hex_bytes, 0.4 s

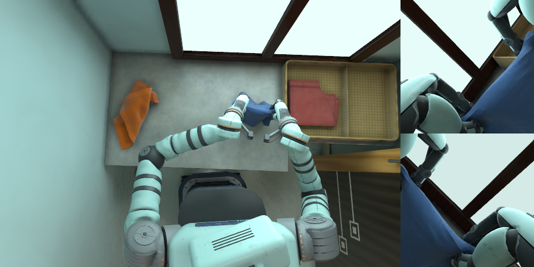R 278 1086 213, -9 98 18, 0 -18 98, 4, tips 14 28 104, 19 43 106, 3 46 104. L 165 1085 235, 13 98 15, -35 18 -92, 4, tips 13 -26 104, 18 -42 105, 3 -44 104. Base. Camera 1989, 0 99 11, 100 0 0

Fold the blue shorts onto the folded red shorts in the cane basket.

8A3A386E9760816714FFF8008008008008008008008008007036666AF8E27A6731FFF800800800800800800800800800800800800
